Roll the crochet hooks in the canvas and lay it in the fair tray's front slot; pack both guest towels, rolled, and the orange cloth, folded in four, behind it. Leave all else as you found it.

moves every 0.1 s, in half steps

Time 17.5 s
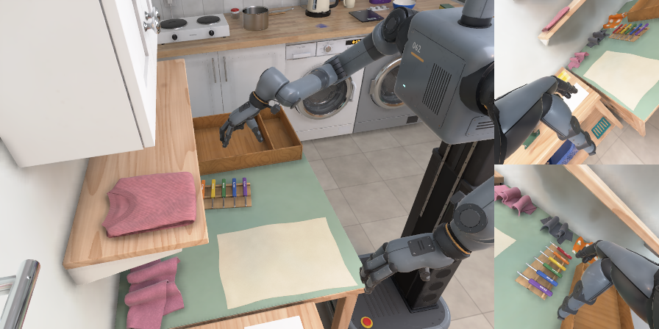C539 R486666483500600500400500492096t517487622i529606623m506607625r487540567e573638549 L568658351500600500600500493096t517513622i529394623m506393625r482393621e632533354

R462506464498506500500 L511498475
R469504471 L510498481
R476504478500502502500 L507498485498502500500
R482502486500502502500 L505498489
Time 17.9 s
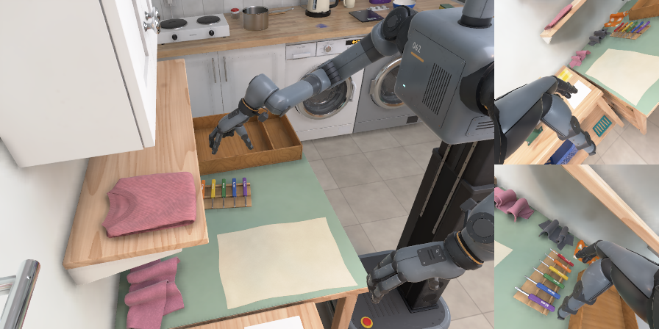C539 R478667477500600500400500495096t517487622i529606623m506607625r487540567e566638541 L570657346500600500600500493096t517513622i529394623m506393625r482393621e632533355

R491502491
L500500498
L500500500
hold
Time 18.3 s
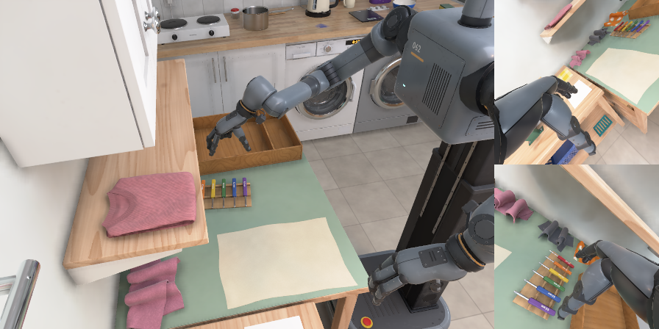C539 R477668476500600500400500495096t517487622i529606623m506607625r487540567e565638540 L570657346500600500600500493096t517513622i529394623m506393625r482393621e631533355

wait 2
R500502502 L500502500
R500514502e498508504 L500512500e500514500
R500530500e496526504 L500528500e500530502
R500542500e498540500 L500542500e500544498
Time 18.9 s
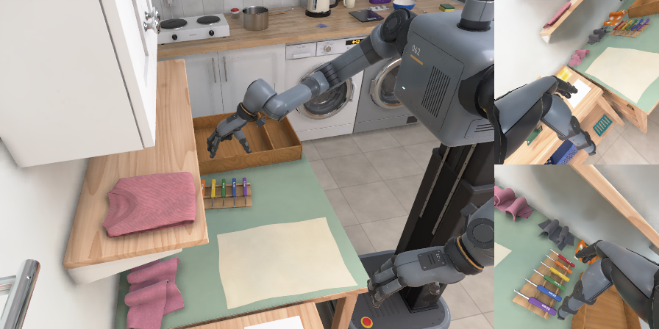C539 R477671476500600500400500495096t517487622i529606623m506607625r487540567e565641540 L570661346500600500600500493096t517513622i529394623m506393625r482393621e632536354

R500550500e502544498 L500552500e503550490
R500550498e502544498 L500550500e503550490
R500542498e500540498 L500542500e500542498
R500538500e500540500 L500538500e500540500
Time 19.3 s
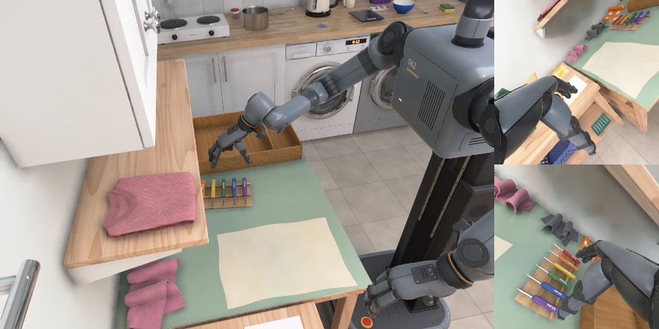C539 R477682475500600500400500495096t517487622i529606623m506607625r487540567e565650540 L570672346500600500600500493096t517513622i529394623m506393625r482393621e632546353

R500538502e500540500 L500538500e500540500
R500538502e500540500 L500538500e500540500
R500536500e498538500 L500538500e498538502
R500530500e496536500 L500530500e497532510
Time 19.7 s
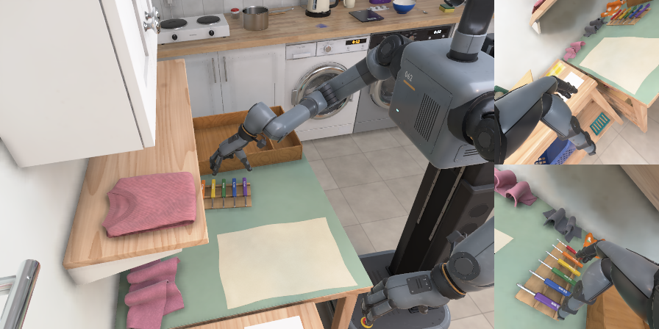C539 R477690476500600500400500495096t517487622i529606623m506607625r487540567e565659540 L570680346500600500600500493096t517513622i529394623m506393625r482393621e632555353

R500518500e496528500 L500518500e497518514
Le499506508
hold
L502500500
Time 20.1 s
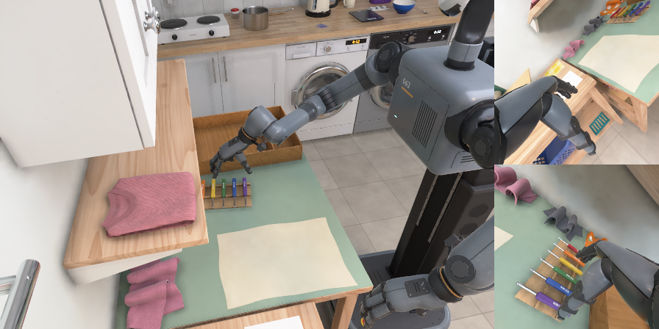C539 R477692476500600500400500495096t517487622i529606623m506607625r487540567e565662540 L570682346500600500600500493096t517513622i529394623m506393625r482393621e631557355

R502502500
hold
R500504500t500501500m500499500
R500510502
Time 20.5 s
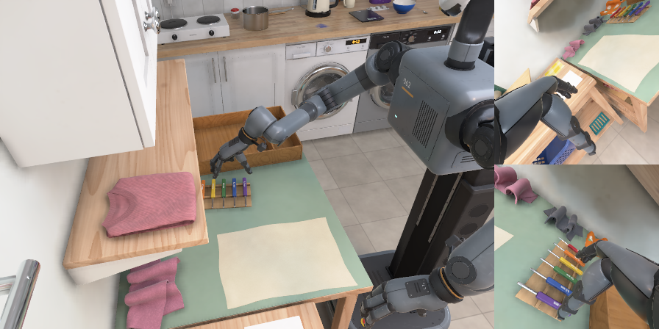C539 R477693476500600500400500495096t517487622i529606623m506607625r487540567e565663540 L570682345500600500600500493096t517513622i529394623m506393625r482393621e632558355

R502518502t500503501i500498501m500498500
R502524500t500502501
R502526502t500503501i500499500
R502528502t500501500i500498500m500498500
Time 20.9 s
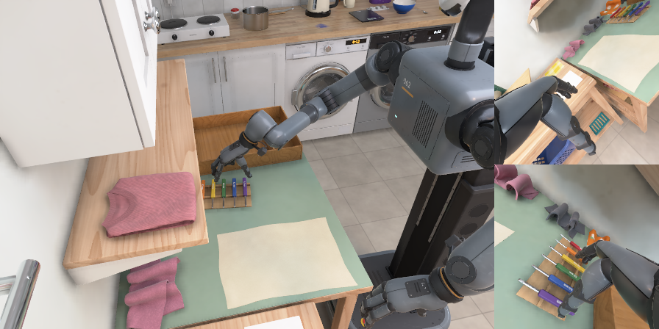C539 R477697476500600500400500495096t517490623i529604624m506605625r487540567e566664540 L570682345500600500600500493096t517513622i529394623m506393625r482393621e632558355

R502526502t500502501i500498501m500499500
R502520502t499500500m500498500
R502512502t499500500
Rt500499500
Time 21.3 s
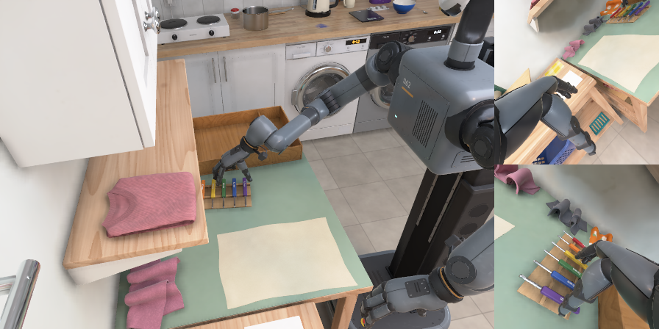C539 R478702476500600500400500495095t516491623i529602625m506603625r487540567e568665540 L570682346500600500600500493096t517513622i529394623m506393625r482393621e632558355

Rt501500500
R500500500
Rt500501500
hold
R500502500
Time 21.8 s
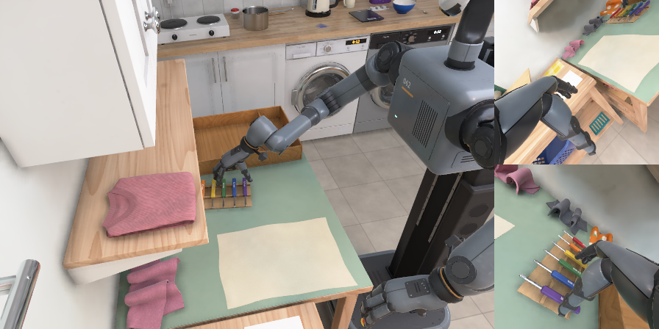C539 R478702476500600500400500495095t517491623i529602625m506603625r487540567e568665540 L570682346500600500600500493096t517513622i529394623m506393625r482393621e632558355

R500506500
R500508500
R500510500
R500510500502502500500
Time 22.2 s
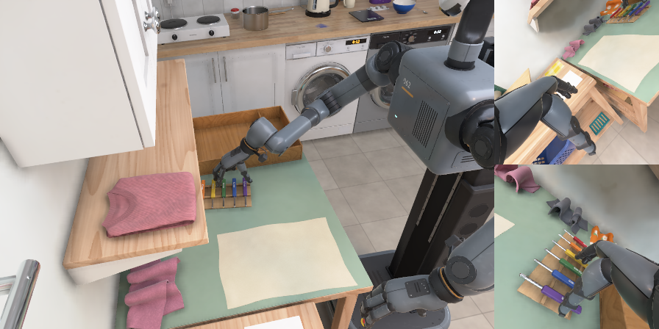C539 R478704476500600500400500495095t517491623i529602625m506603625r487540567e568665540 L570682346500600500600500493096t517513622i529394623m506393625r482393621e632558355

R500510500
R500510500500500500500
R500512500
R500512500
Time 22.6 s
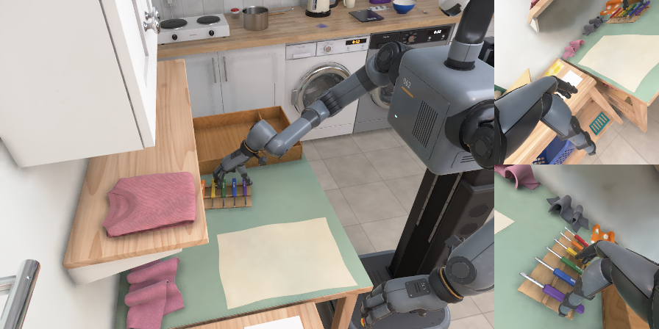C539 R478706476500600500400500496095t517491623i529602625m506603625r487540567e568666539 L570682345500600500600500493096t517513622i529394623m506393625r482393621e632558355

R500512500
R500510500
R500510500
R500508500
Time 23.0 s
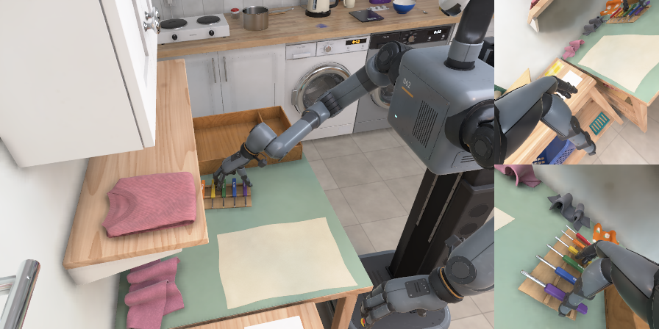C539 R478708476500600500400500496095t517491623i529602625m506603625r487540567e569666539 L570682346500600500600500493096t517513622i529394623m506393625r482393621e632558355

R500506500
R500504500
hold
hold
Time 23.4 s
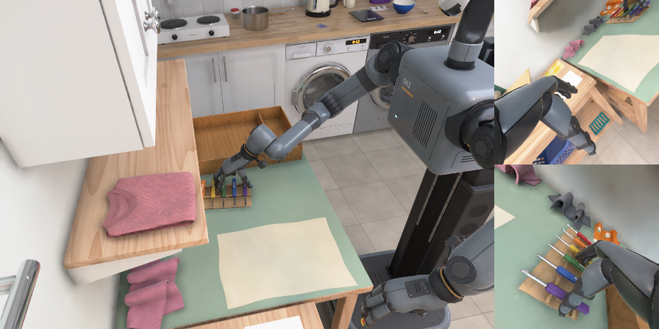C539 R478709476500600500400500496095t517491623i529602625m506603625r487540567e569667539 L570682346500600500600500493096t517513622i529394623m506393625r482393621e632558355

R500502500t500501501i500499500m500498500
Rt500502501m500499500
R500504502t500506502i500498501m500497501r500500498
R500504502t500503500i500496500m500495500r500499500
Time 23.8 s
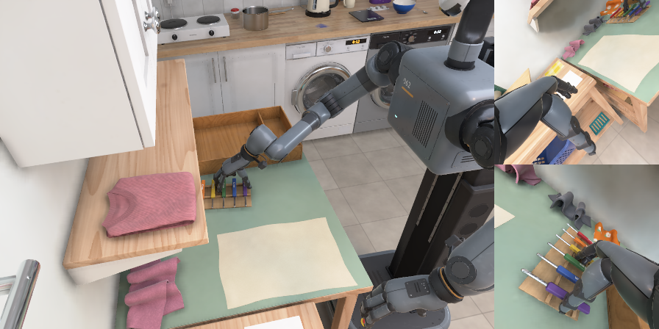C539 R478710476500600500400500496088t517495624i528600625m506600625r487540566e569667539 L570682346500600500600500493096t517513622i529394623m506393625r482393621e632558355

R500504500t500503500r500500501
Rt500502499m500496499r500500501
R500502500t500499500i500501500m500499500
R500500500t500504500i500499500m500497500r500500499
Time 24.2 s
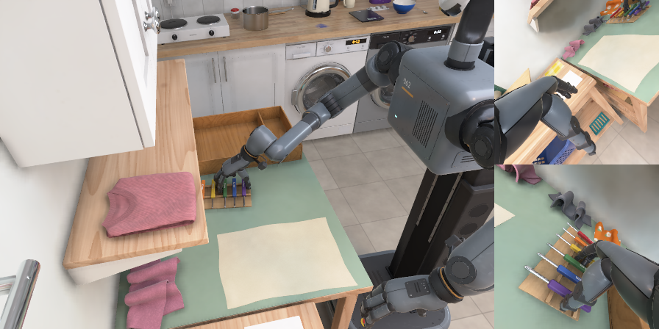C539 R478711476500600500400500496083t517497624i528597625m506596624r487540567e569667539 L570682346500600500600500493096t517513622i529394623m506393625r482393621e632558355

Rt500501500r500500499
Rt500503499i500497499m500496500r500500501
Rt500502499i500497499r500500501
Rt499500500i500501500m500499500
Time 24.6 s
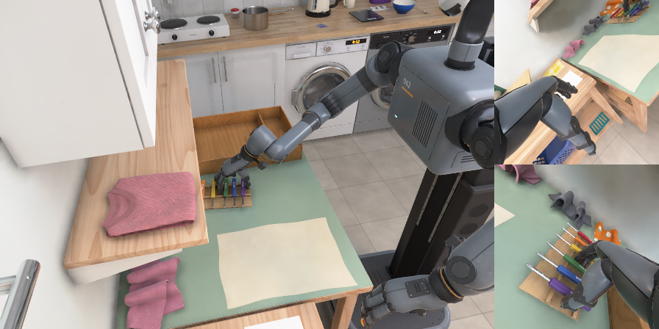C539 R478711476500600500400500496075t517501623i528593624m506592624r487540567e569667539 L570682346500600500600500493096t517513622i529394623m506393625r482393621e632558355

Rt499501500i500498500
Rt500504500i500495500m500497500
Rt500505500i500497500m500498500r500500499
Rt500502500i500498500m500498500
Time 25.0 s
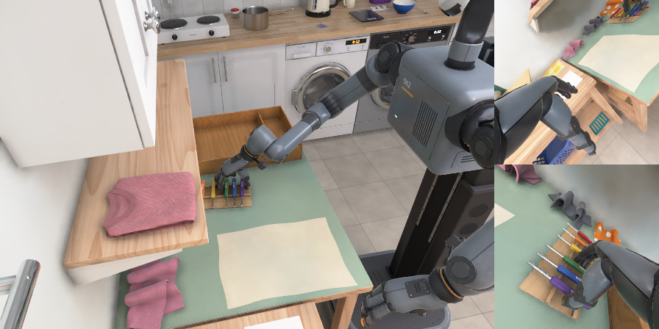C539 R478711476500600500400500496070t517504624i528591625m506590624r487540567e569667539 L570682346500600500600500493096t517513622i529394623m506393625r482393621e632558355

Ri500499500
Rt500502500i500497500m500497500
Rt500504500i500498500m500498500
Rt500508500i500497500m500497500r500500498
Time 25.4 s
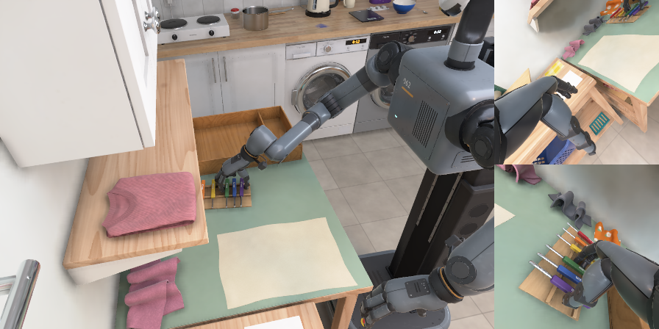C539 R478711476500600500400500496065t517506624i527588625m506588624r487540566e569667539 L570682346500600500600500493096t517513622i529394623m506393625r482393621e632558355

Rt500501500m500499500r500500501
Rt500501500i500497500m500497500r500500501
Rt500502500m500499500
Rt500507500i500497500m500497500r500500498
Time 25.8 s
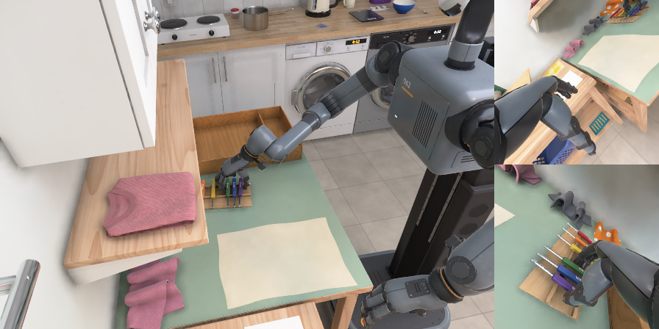C539 R478711476500600500400500496060t517509624i527586625m506586624r487540567e569667539 L570682346500600500600500493096t517513622i529394623m506393625r482393621e632558355

Rt500503500i500496500m500496500r500500501
Rt500502500i500497500m500498500r500500501
Rt500499500m500498500r500500501
Rt500502500i500499500
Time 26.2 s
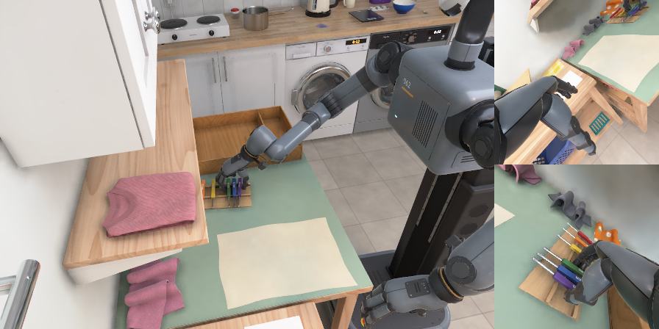C539 R478711476500600500400500496053t517513624i527582625m506583625r487540567e569667539 L570682346500600500600500493096t517513622i529394623m506393625r482393621e632558355

Rt500507500i500497500m500497500r500500498
Rt500499500i500499500m500499500r500500499
Rt500503500i500497500m500497500
Rt500501500r500500501
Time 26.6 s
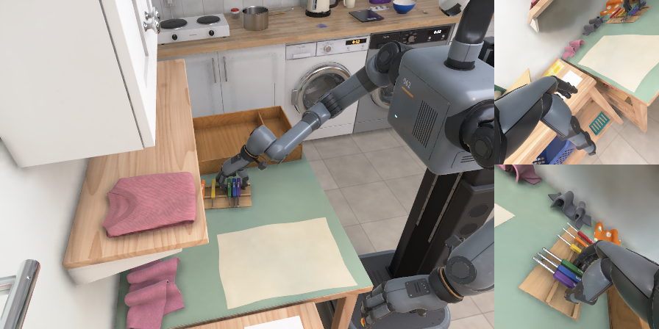C539 R478711476500600500400500496048t517516624i527580625m506580625r487540566e569667539 L570682346500600500600500493096t517513622i529394623m506393625r482393621e632558355

Rt500501500i500499500m500499500
Rt500505500i500497500m500497500r500500499
Rt500501500i500499500m500499500r500500501
Rt500504500i500497500m500497500r500500499
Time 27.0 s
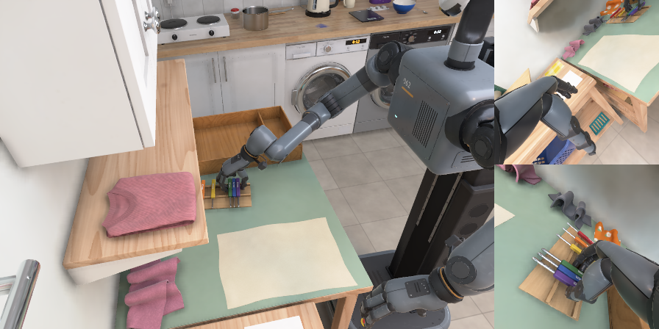C539 R478711476500600500400500496042t517519624i526577625m506578625r487540566e569667539 L570682346500600500600500493096t517513622i529394623m506393625r482393621e632558355

Rt500501500r500500501
Ri500499500m500499500
Rt500505499i500498500m500498499r500500499
Rt500507499i500497500m500497499r500500497
Rt501509498i500496499m500496499
Ri500495499r500500497
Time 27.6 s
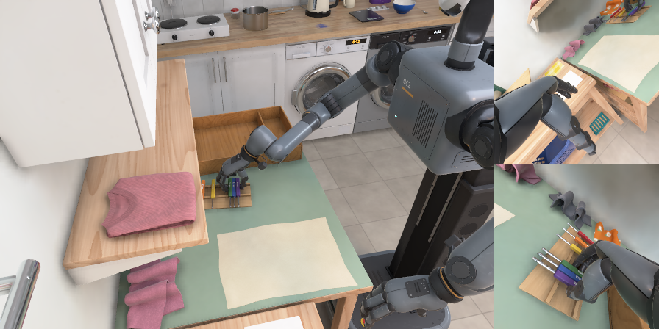C539 R478711476500600500400500496038t517521623i526576624m506576624r487540564e569667539 L570682346500600500600500493096t517513622i529394623m506393625r482393621e632558355

Rt501509498i500494499m500494499r500500497
Rr500500497
Rm500495499r500500497
Rr500500497
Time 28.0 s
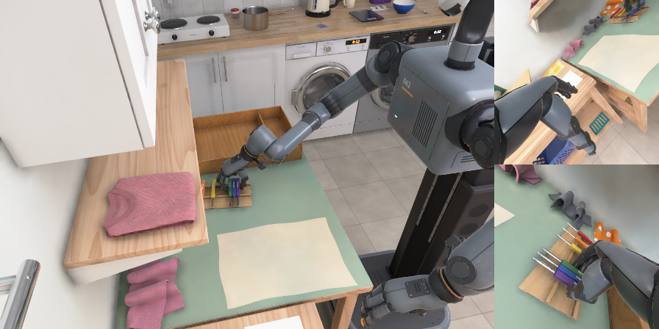C539 R478711476500600500400500496037t517521623i526575624m506575624r487540560e569667539 L570682346500600500600500493096t517513622i529394623m506393625r482393621e632558355

Rt501510499
Rr500501498
hold
Rr500501499
Rr500501499
Rr500501499
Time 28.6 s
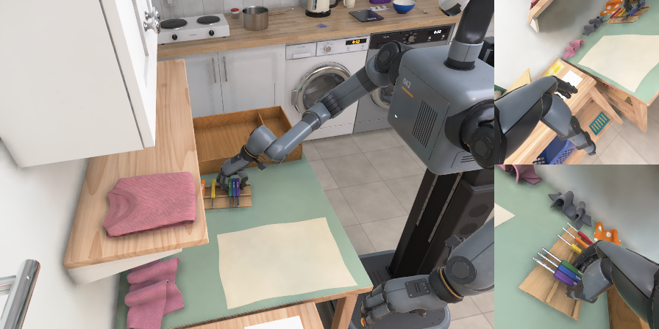C539 R478711476500600500400500496037t517521624i526575624m506575624r487542557e569667539 L570682346500600500600500493096t517513622i529394623m506393625r482393621e632558355

Rr500501499
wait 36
Rt500506499i500497500m500497500
Rt500509498i500496499m500496499
Ri500495499
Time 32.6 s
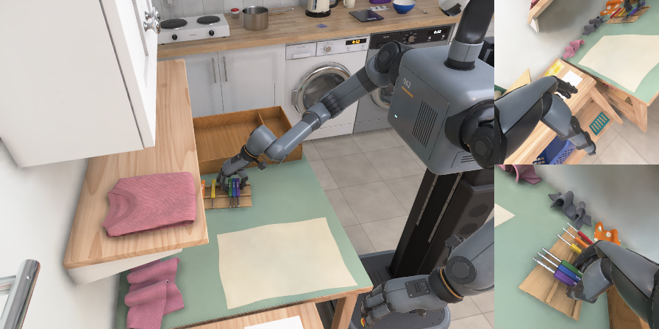C539 R478711476500600500400500496038t517521623i526575624m506576624r486543556e569667539 L570682346500600500600500493096t517513622i529394623m506393625r482393621e632558355

Rt501510498i500494499m500495499
Rm500495499
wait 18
Rt502511498
hold
hold
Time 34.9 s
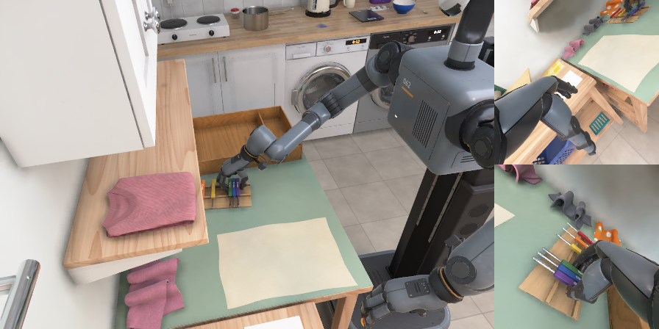C539 R478711476500600500400500496037t517521623i526575624m506575624r486543556e569667539 L570682346500600500600500493096t517513622i529394623m506393625r482393621e632558355

hold
hold
Rt501510498
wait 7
Rt500510498
hold
hold
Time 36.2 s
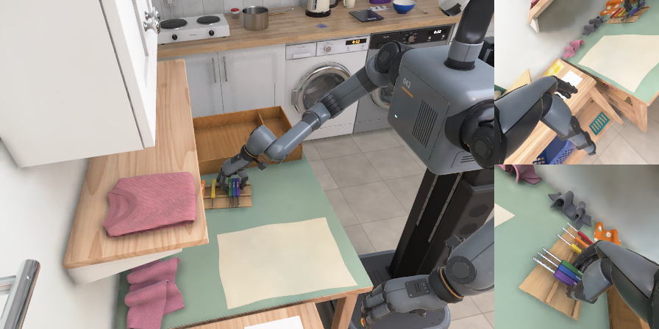C539 R478711476500600500400500496037t517521623i526575624m506575624r486543556e569667539 L570682346500600500600500493096t517513622i529394623m506393625r482393621e632558355

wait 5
Rt501510499
hold
hold
hold
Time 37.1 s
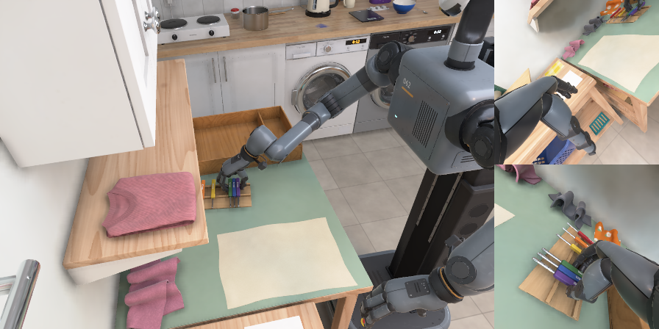C539 R478711476500600500400500496037t517521624i526575624m506575624r486543556e569667539 L570682346500600500600500493096t517513622i529394623m506393625r482393621e632558355

hold
Rt502511498
Rt501507499i500496500m500497500
Rt501510498i500495500m500495499
hold
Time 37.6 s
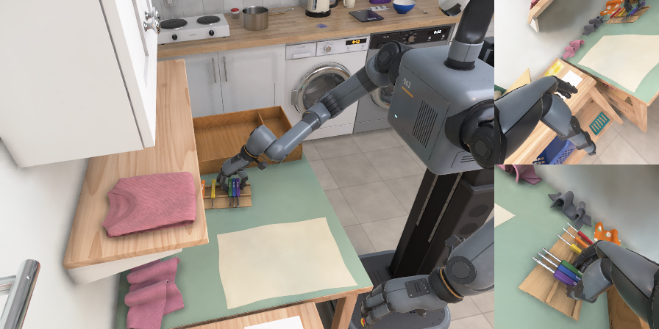C539 R478711476500600500400500496037t517521624i526575625m506575625r486543556e569667539 L570682346500600500600500493096t517513622i529394623m506393625r482393621e632558355

hold
Rt501510498
hold
hold
hold
Ri500494499
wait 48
Rt500510498
hold
hold
Rt501510498i500495499
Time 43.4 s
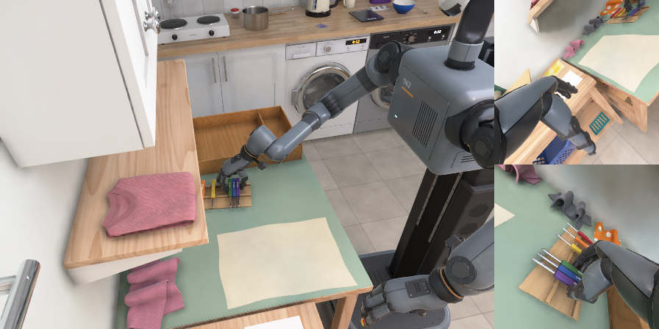C539 R478711476500600500400500496037t516521623i526575624m506575624r486543556e569667539 L570682346500600500600500493096t517513622i529394623m506393625r482393621e632558355

Ri500495499
Ri500495499
Ri500495499
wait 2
R500494500
R500488500
R500480500
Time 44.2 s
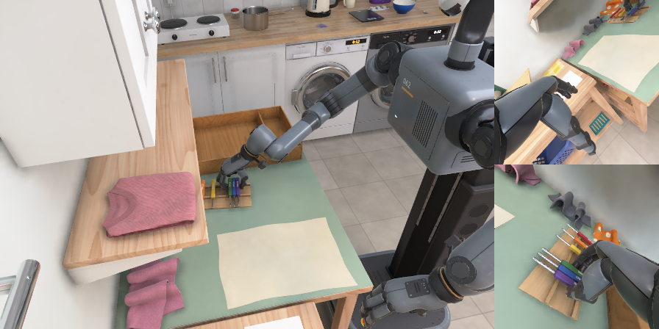C539 R478709476500600500400500496037t516521623i526575624m506575624r486543556e569667539 L570682346500600500600500493096t517513622i529394623m506393625r482393621e632558355

R500474500t502510499
R504470498
R507472491
R516480478t501511498e494496499
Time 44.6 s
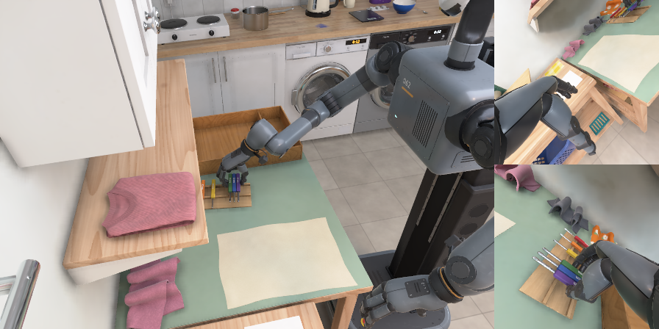C539 R478704475500600500400500496037t517521624i526575624m506575624r486543556e568666539 L570682346500600500600500493096t517513622i529394623m506393625r482393621e632558355

R525486467500498500500
R530494461500496500500
R533498454500496498500
R535500454500496498500
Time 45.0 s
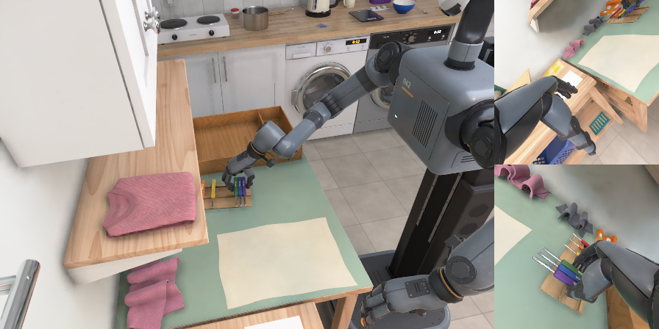C539 R485702467500600500400501494037t517521624i526575624m506575624r486543556e568667537 L570682346500600500600500493096t517513622i529394623m506393625r482393621e632558355

R535500454500496500500
R535500454500496500500
R534500456
R534500456500496500500
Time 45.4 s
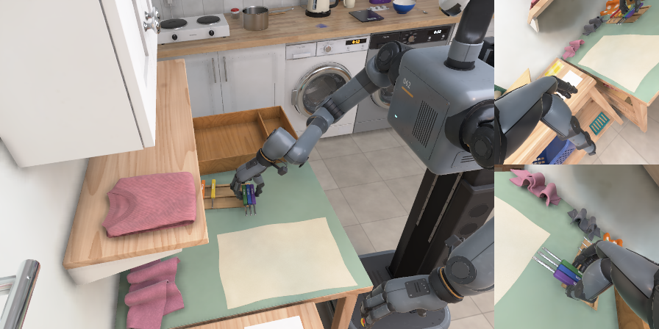C539 R492702457500600500400500491037t517521624i526575624m506575624r486543556e569669532 L570682346500600500600500493096t517513622i529394623m506393625r482393621e632558355

R533500454500496500500
R535500454500496500500t500510498
R534500456500496500500e498504480
R534500456e496504480
